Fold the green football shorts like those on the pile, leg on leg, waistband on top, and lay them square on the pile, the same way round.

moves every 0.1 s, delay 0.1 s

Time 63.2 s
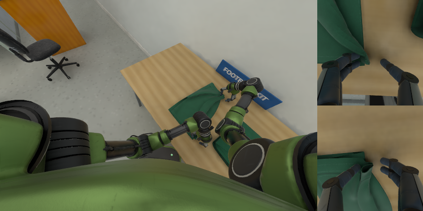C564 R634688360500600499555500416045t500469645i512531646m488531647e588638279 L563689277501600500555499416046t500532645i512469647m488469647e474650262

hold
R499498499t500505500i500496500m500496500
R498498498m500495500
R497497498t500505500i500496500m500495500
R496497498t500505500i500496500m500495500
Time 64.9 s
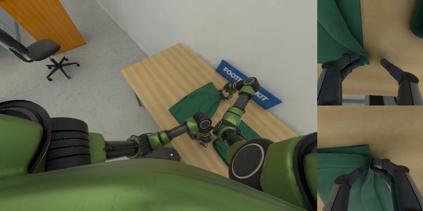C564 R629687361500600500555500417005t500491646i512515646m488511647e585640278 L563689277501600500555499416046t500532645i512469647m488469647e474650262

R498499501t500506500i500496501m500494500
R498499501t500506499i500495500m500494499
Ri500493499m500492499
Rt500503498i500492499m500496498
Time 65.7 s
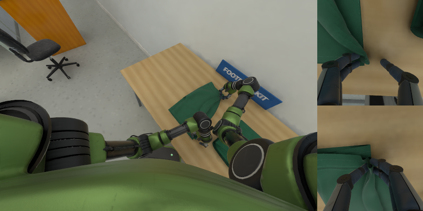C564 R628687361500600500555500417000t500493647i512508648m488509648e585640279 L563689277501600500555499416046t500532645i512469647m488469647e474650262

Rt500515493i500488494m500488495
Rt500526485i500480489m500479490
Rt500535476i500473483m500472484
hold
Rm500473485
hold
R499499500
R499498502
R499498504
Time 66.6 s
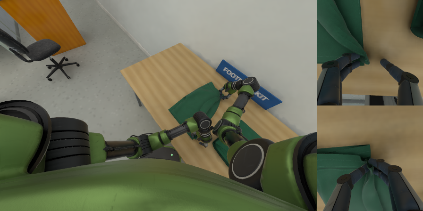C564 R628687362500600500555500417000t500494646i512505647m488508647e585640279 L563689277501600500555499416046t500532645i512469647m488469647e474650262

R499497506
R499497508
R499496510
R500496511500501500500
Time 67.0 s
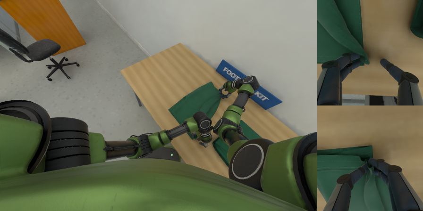C564 R628687364500600500555500417000t500494646i512505647m488508647e585639280 L563689277501600500555499416046t500532645i512469647m488469647e474650262

R500497511
R500499510
R500499510
R500500510
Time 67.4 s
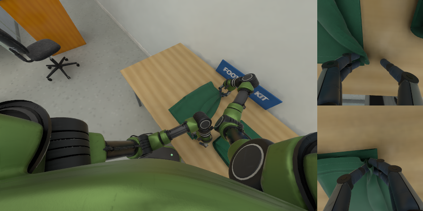C564 R629686368500600500555500416000t500494646i512505647m488508647e587636284 L563689277501600500555499416046t500532645i512469647m488469647e474650262

R500500510
R500500509
R500500507
R499500504
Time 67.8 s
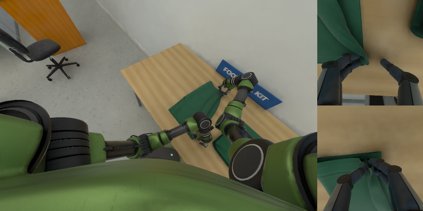C564 R629687371500600500554500416000t500494646i512505647m488508647e588635286 L563689277501600500555499416046t500532645i512469647m488469647e474650262

hold
hold
R499499500
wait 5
R500499500
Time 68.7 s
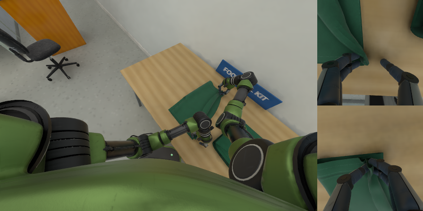C564 R629687372500600500555500416000t500494646i512505647m488508647e588634286 L563689277501600500555499416046t500532645i512469647m488469647e474650262

hold
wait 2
R499497499500500499500
R500496498t500526483i500481489m500479489
R500495497t500504494i500501496m500499496
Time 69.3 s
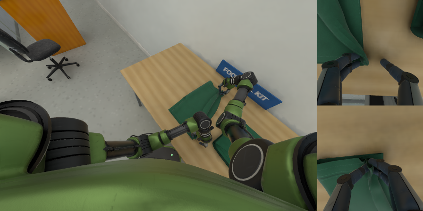C564 R629687372500600500554500416000t500494646i512505647m488508647e588634287 L563689277501600500555499416046t500532645i512469647m488469647e474650262

R501494497t500481499i500520499m500517499
R501495496t500475500i500524500m500522500
R501496496t500473501i500525501m500523501
R501497495500499500500t500487501i500512501m500512501
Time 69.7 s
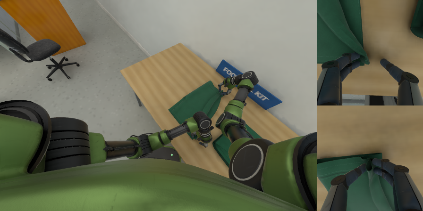C564 R630686371501600500554500416030t500476645i512523646m488523646e588634286 L563689277501600500555499416046t500532645i512469647m488469647e474650262

R501498495t500497500i500504500m500504500
R501499495
R501499495m500499500
R502499495
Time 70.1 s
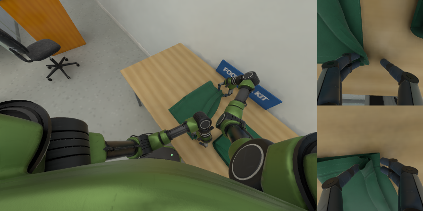C564 R630685370500600500555500417045t500468645i512531647m488531647e588634286 L563689277501600500555499416046t500532645i512469647m488469647e474650262

R502499495
R502499494
R502499494
R502499493
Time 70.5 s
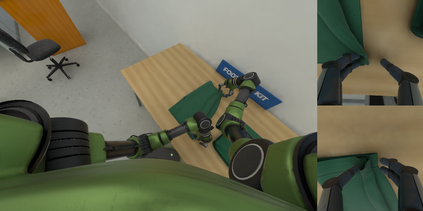C564 R631685368500600500555500417044t500469645i512531646m488530647e588635284 L563689277501600500555499416046t500532645i512469647m488469647e474650262

R502498493
R503498492
R504497491
R505497490
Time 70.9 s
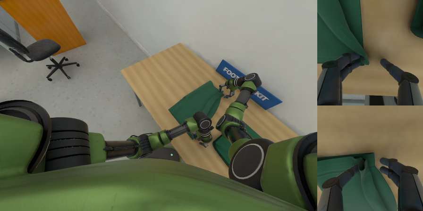C564 R632685366500600500555500417044t500469645i512531646m488530647e589636283 L563689277501600500555499416046t500532645i512469647m488469647e474650262

R505496489
R505495489
R505493489
R504492491
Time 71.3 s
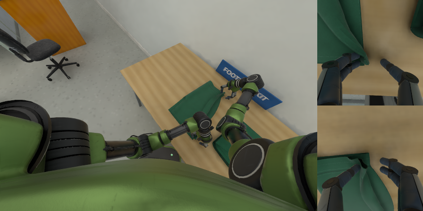C564 R634684363500600500555500417044t500469645i512531646m488530647e589637281 L563689277501600500555499416046t500532645i512469647m488469647e474650262

R503491493
R502493495
hold
hold
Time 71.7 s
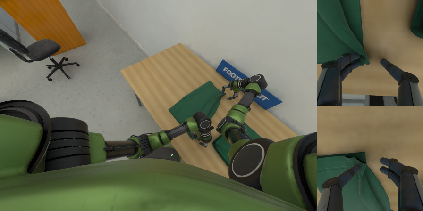C564 R635682361500600500555500417044t500469645i512531646m488530647e589637281 L563689277501600500555499416046t500532645i512469647m488469647e474650262

R499498499
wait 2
R499498499t500494500i500505500m500506500 L499499500t500505500i500495500m500495500
R499497499 L499497500
R499495498i500505500 L499496500
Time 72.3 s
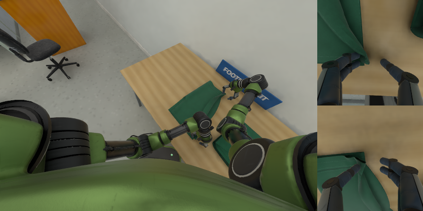C564 R636682361500600500555500417049t500466645i512532646m488532647e589637281 L563688277501600500555499416050t500534645i512467647m488467647e474650262

R500494498500500501500 L499494499
R500492497 L499493499
R500491496 L499491499501499501500
R500489494499500501500 L499489500
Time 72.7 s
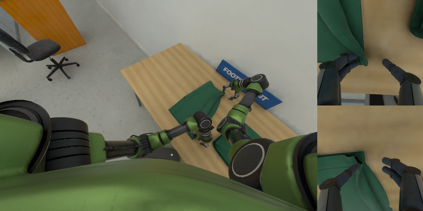C564 R636681360500600500555500417055t500463645i512536646m488536647e590637281 L563687277501600500555499416055t500537645i512464646m488465647e474650262

R500489493499499501500 L498487501
R501487492 L498486501500499500500
R501486492499498501500 L498485502500498500500
R502485493500498500500 L499485502500497500500
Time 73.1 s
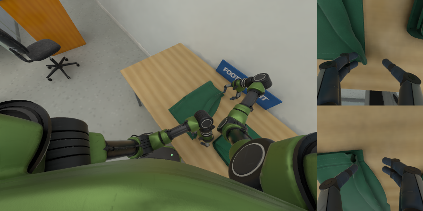C564 R636678359499600499556500417056t500463645i512536646m488536647e590637280 L563684277500600500555500417055t500537645i512464646m488465647e475650262

R502484494500498499500 L500485504500496500500
R503483496502499497500 L500485509499494500500
R504482499503498496500 L499485515499492500500
R506483501504497493500 L497486523500490499500
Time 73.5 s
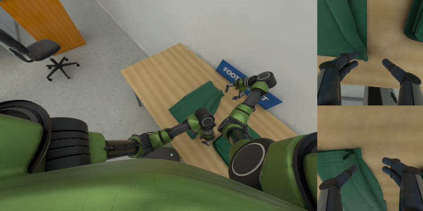C564 R637673357500600499557500418056t500463645i512536646m488536647e591636280 L563679279500600500559500419055t500537645i512464646m488465647e476649263

R509484502505494490500 L494487530500488499500
R512486502507491486500 L492487536501487499500
R514488502507487483500 L489488540501485500500
R516489502508484480500 L487488542501484500500
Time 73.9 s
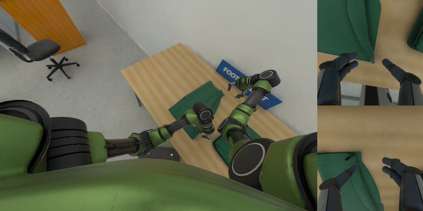C564 R640668358509599505562498421056t500463645i512536646m488536647e590637279 L562675287501600500568499427055t500537645i512464646m488465647e476649266

R518490502507481477500 L485489543500484500500
R518490501507478474500 L484489543500484500500
R518489501506476471500 L484490541500484500500
R516488502505473469500 L485490537501485501500
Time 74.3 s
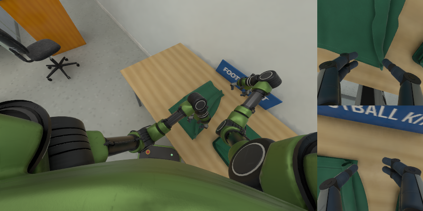C564 R646665359530594516574488434056t500463645i512536646m488536647e588639277 L558671301501600500580499440055t500537645i512464646m488465647e475648270

R514487502504471468500 L487490532501486501500
R511485503503469467500 L490490528500487501500
R507485503501467466500 L493491524500487501500
R502485503500466466500 L496494524500486501500
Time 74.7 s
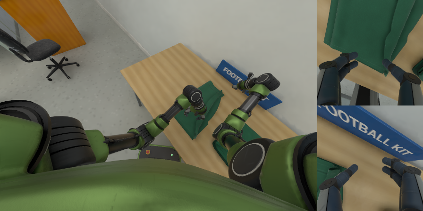C564 R653660360554576536583459461056t500463645i512536646m488536647e583644272 L554668313500600500589500455055t500537645i512464646m488465647e475647275

R498485503498464466500 L498496524499484501500
R493486502496464466500 L501499527499483501500
R489487502495464467500 L502500529499482501500
R485490501493464468500 L504502531500481501500
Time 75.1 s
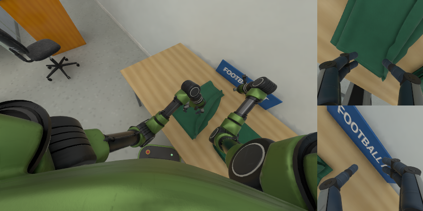C564 R653656362561555558570429494056t500463645i512536646m488536647e579647268 L554667322498600498596501471055t500537645i512464646m488465647e477645278

R482492500492464469500 L504504532500480501500
R479494499491465470500 L505505533500479501500
R477497497490466472500 L505506534500479501500
R476499496489468474500 L505506535501479500500
